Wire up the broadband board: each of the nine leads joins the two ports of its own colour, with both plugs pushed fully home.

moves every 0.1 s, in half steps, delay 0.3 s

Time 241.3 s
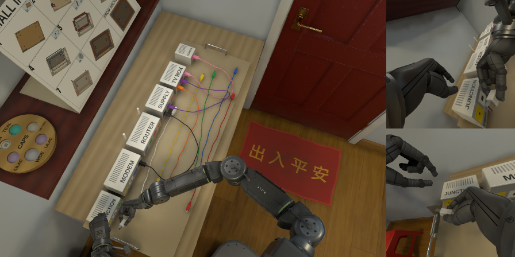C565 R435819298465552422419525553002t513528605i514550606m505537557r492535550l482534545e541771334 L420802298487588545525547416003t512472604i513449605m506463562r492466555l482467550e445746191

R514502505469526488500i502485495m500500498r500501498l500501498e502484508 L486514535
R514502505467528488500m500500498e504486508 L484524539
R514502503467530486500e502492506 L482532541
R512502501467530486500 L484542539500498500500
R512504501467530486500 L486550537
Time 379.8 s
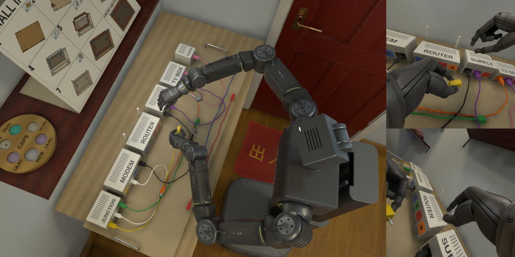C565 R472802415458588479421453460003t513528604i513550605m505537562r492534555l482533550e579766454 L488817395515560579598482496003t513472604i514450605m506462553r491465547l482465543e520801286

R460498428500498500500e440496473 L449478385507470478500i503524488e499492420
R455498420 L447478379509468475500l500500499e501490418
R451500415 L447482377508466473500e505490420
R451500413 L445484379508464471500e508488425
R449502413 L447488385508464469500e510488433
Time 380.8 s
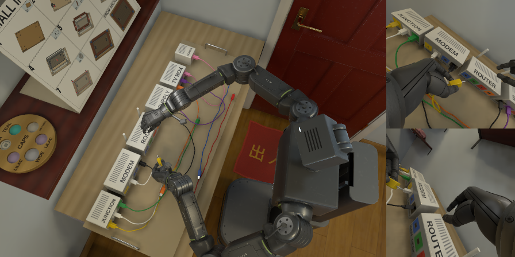C565 R453803385459589478421453460003t513528604i513550605m505537562r492534555l482533550e555768439 L467811352497550587579448532002t514471604i513451605m506462553r491464547l481465542e522798257

R451510415500500502500 L466518434508462469500e503492482
R451512415 L469520442508462469500e495482480
R451516415 L469524448508462469500e491482486
R451520417 L469526456508462471500
R453524421 L470530462508462471500e492492504
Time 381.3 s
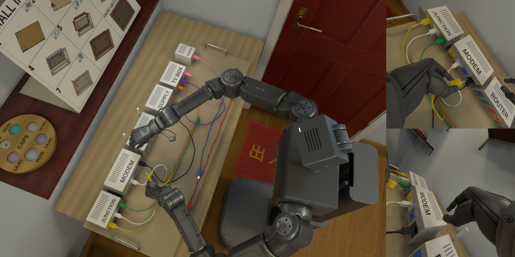C565 R442805367459588478421453459003t513528604i513550605m505537562r492534555l482533550e543771424 L459814336484546587555431547002t514471604i513451605m506462553r491464547l481465542e524797251

R455530422 L470532468506464472500e486486507
R462536432 L473532476506464472500e485488513
R467540442500500502500 L473534482506466474500e487494521
R476540459 L471540488505474480500
R484540473 L470546494503482486500
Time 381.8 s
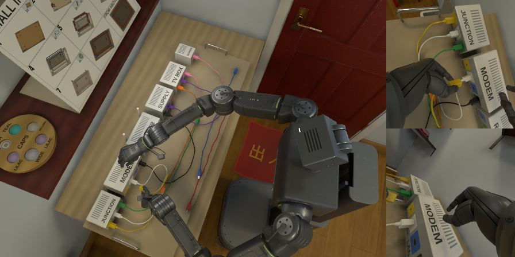C565 R432811350459588478422453459003t513528604i513550605m505537562r492534555l482533550e534773404 L452820328470546584526419553002t514471604i513451605m506462553r491464547l481465542e522794251

R493534484 L470548500
R500526494 L474542504
R504522498500500500500t500497501 L482530503
hold
Rt500493503 L494508500
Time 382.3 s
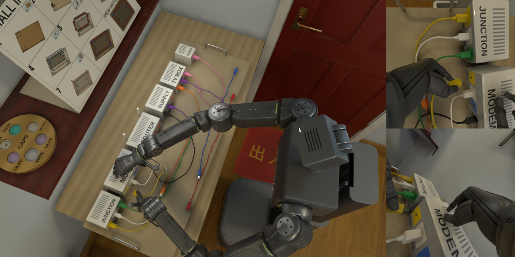C565 R428818344458588478422453459000t513532603i513550605m505537562r492534555l482533550e532775390 L445829327465547581510416553002t514471604i513451605m506462553r491464547l481465542e521795256

Rt500491504
Rt500490504
Rt500488504
Rt500487504
Rt500486504 L496502498
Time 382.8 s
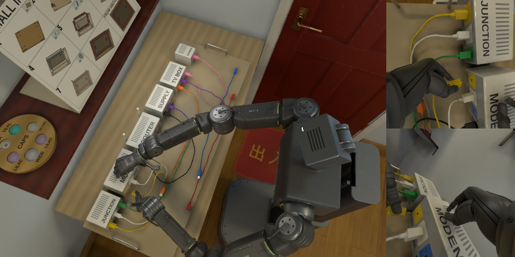C565 R428818345458588478422453459000t513534603i513550605m505537562r492534555l482533550e532776388 L444831327464547581511416554002t514471604i513451605m506462553r491464547l481465542e520796258

Rt500485503 L494504498
Rt500484503 L492504498t502475489
Rt500483503
Rt500482503
Rt501481503
Rt501480503
Rt501480504 L498502500
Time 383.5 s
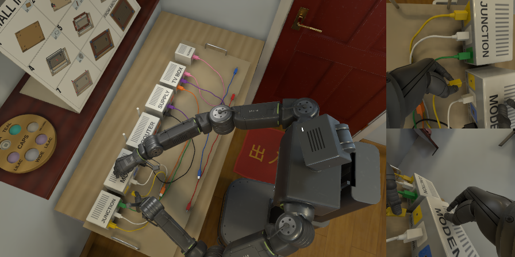C565 R428818344458588478422453459000t512533603i513550605m505537562r492534555l482533550e532776388 L444832327464547581511416554002t513471604i513451605m506462553r491464547l481465542e520796258

Rt501479504
Rt501478504 L494504502502500506500
L490506505507502512500
Rt501477503 L488508505507502518500
Rt501476503 L486506505507502518500
Rt501475503 L488506505
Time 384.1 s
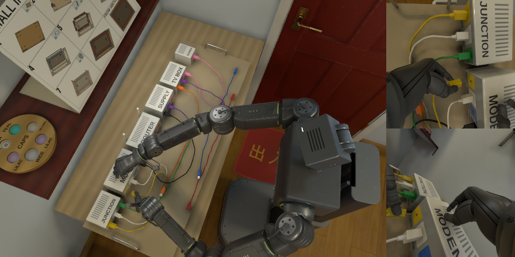C565 R428818344458588478422452459000t513532603i513550605m505537562r492534555l482533550e532776388 L443832327464546581512416553002t513471604i513451605m506462553r491464547l481465542e521796258

Rt501475503 L488504503
Rt501474503 L490502503502500502500
L490500503
L490500503
Rt501473503 L492500502
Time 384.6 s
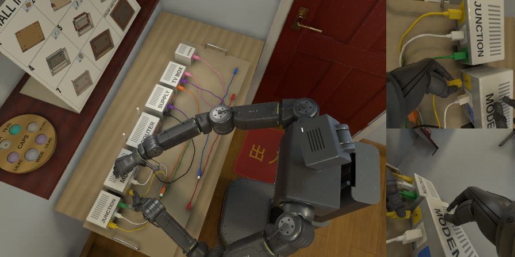C565 R428818344458588478422452459000t513531603i513550605m505537562r492534555l482533550e532776388 L441833329461540583520416550002t513471604i513451605m506462553r491464547l481465542e522798258

L494502502
Rt502472503
Rt502472502
hold
hold
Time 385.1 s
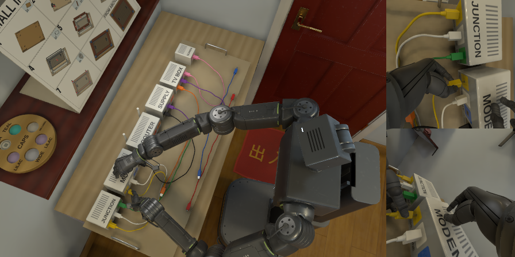C565 R428817344458588478422452459000t512531604i513550605m505537562r492534555l482533550e532776388 L440832329461539583520415549002t513471604i513450605m506462553r491464547l481465542e521798259

hold
Rt503472502 L496500500498498496500
R504524500 L494500502498498492500
L492500504498498492500
Rt503471503 L490500505498498492500
